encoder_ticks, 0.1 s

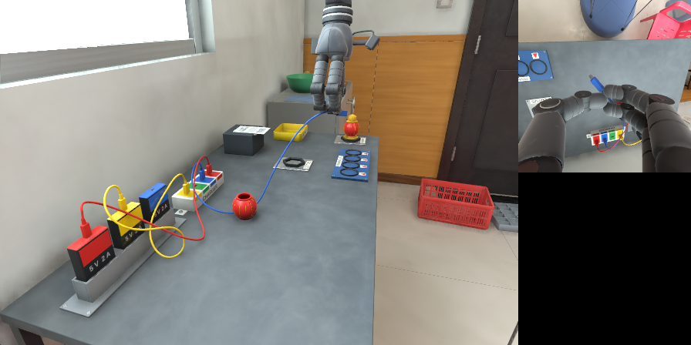R joints 93 62 -108 131 -67 -4 74, 538 -266 226, -1 20 -98, 12 97 20, 0, tips 0 -7 159, 15 7 161, -15 9 159. Torso joints 864. Base. Camera 456 441 397, 31 -86 -40, -95 -32 -3
3109,2749,820,3542,1285,2001,2893,0,0,-7,159,15,7,161,-15,9,159,864,0,0,2048

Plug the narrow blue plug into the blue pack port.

3126,2797,859,3521,1348,2104,2763,1,0,-5,157,15,2,159,-15,8,159,864,0,0,2049
